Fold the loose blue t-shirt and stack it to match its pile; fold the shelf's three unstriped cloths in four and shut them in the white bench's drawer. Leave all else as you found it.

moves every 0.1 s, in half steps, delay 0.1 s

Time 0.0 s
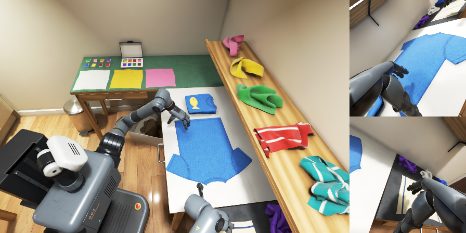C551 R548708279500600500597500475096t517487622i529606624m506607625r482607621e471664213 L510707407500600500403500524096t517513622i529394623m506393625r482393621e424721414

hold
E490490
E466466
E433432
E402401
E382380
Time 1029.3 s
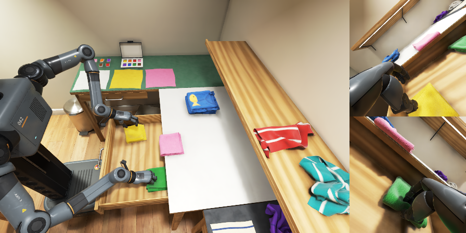C551 R471754338527596504596473512014t516530624i525561625m506561625r487540567e373689272 L434727417531595505406531488056t517490623i527417624m506418625r487460566e368639482

R504498501m500495500
R504498499t501504500i499493500m500495500
R506498501t501505500m500495500
Ri499492499m500494499
Rt501501499i499491498m500493499
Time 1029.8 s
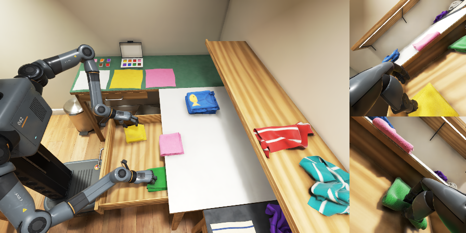C551 R472753338526596504596473512008t516531624i524555626m506556626r487540567e374688272 L434727417531595505406531488056t517490623i527417624m506418625r487460566e368639482

Ri500495499m500493499
Rm500493499
Rt501513497i499493497m500496497
Rt503528491i499486494m500490493r500500497
Rt505541483i498480491m500485489
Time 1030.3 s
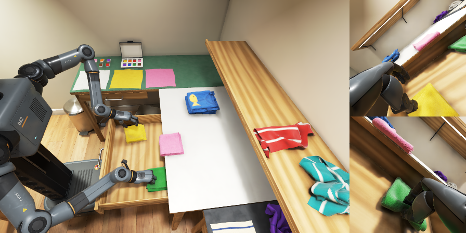C551 R472753338527596504596473512005t516530624i524552625m506552625r487540566e374688272 L434727417531595505406531488056t517490623i527417624m506418625r487460566e368639482

Rt506541481i498478490m500482489r500500497
Rr500500497
Rt506540480i498478489r500500497
Ri498478489m500481488r500500497
Rr500500497
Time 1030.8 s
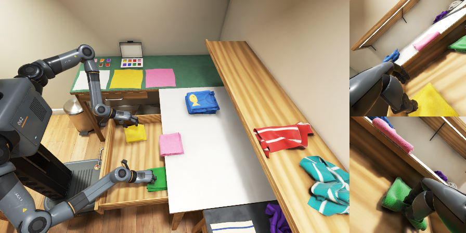C551 R472753338527596504596473512002t516533624i524551625m506552625r487540561e374688272 L434727417531595505406531488056t517490623i527417624m506418625r487460566e368639482

Ri498477489
R498494500r500501497
R498486500500500502500
R500480498
R500474500499500504500r500501499
R498470500
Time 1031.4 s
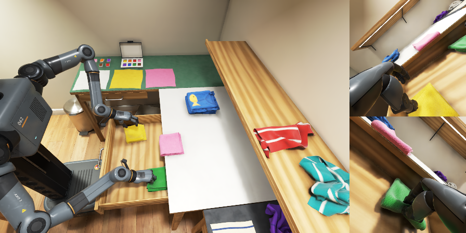C551 R471750338525597504596474512002t516533624i524551625m506552625r487541557e375686271 L434727417531595505406531488056t517490623i527417624m506418625r487460566e368639482

R498470500497498504500r500501499e514474486
R500468500497498506500
R502464500499500506500
R500464500499500508500
R500462500499500508500
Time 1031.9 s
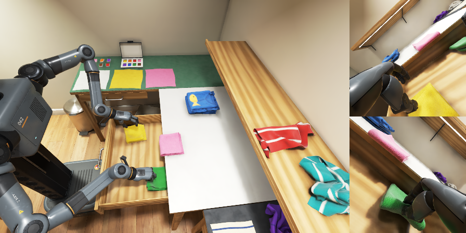C551 R471741338521598503597479513002t516533624i524551625m506552625r486543556e378680267 L434727417531595505406531488056t517490623i527417624m506418625r487460566e368639482

R502462498499500508500
R504462499499500508500
R504462499499500508500
R505462497499500508500
R504462499499500506500
